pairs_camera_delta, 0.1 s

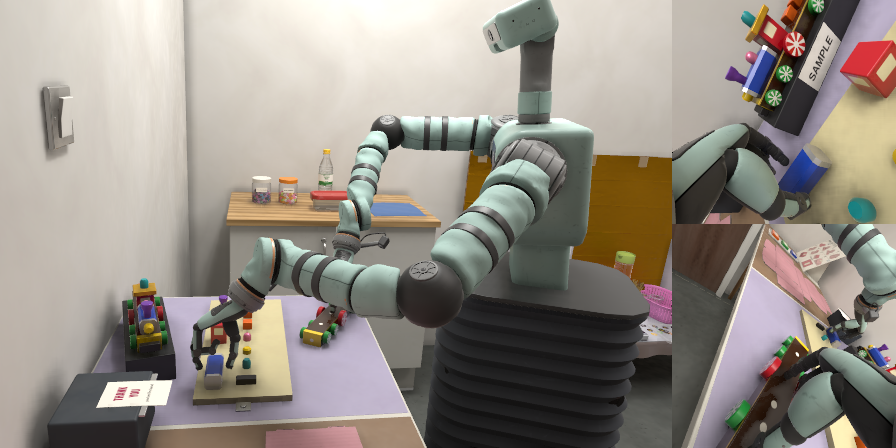R 9 173 1151, -6 96 27, -38 23 -90, 57, tips 13 -11 103, 13 82 105, 6 36 62. L -207 236 875, -2 100 7, 99 1 16, 23, tips 13 -14 104, 13 -64 106, 6 -36 62. Base. Camera 517, 5 -96 -27

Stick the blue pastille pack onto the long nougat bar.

R: position x=+0 y=+5 z=+4 rotation rx=+1.4 ry=+0.4 rz=-0.4 grip=-15 thumb thumb_x=+0 thumb_y=+0 thumb_z=+0 index index_x=+0 index_y=-8 index_z=+1 middle middle_x=+0 middle_y=+1 middle_z=-1 | L: position x=-2 y=+8 z=+3 rotation rx=+0.1 ry=+0.0 rz=+0.0 grip=-1 thumb thumb_x=+0 thumb_y=+0 thumb_z=+0 index index_x=+0 index_y=+0 index_z=+0 middle middle_x=+0 middle_y=+0 middle_z=+0 | base forward=+0 left=+0 turn_left=+0.0
